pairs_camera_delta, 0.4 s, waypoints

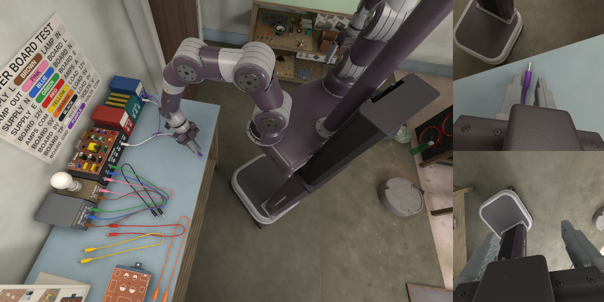R 509 -423 948, -3 44 90, 97 -20 13, 94. L -131 -10 919, 37 67 65, -62 70 -36, 23. Base. Camera 872, 4 -44 -90

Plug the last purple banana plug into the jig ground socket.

R: position x=+0 y=+0 z=+0 rotation rx=-0.1 ry=-0.3 rz=-0.7 | L: position x=+0 y=+14 z=+25 rotation rx=+0.0 ry=-0.2 rz=+0.0 | base forward=+0 left=+0 turn_left=+0.0
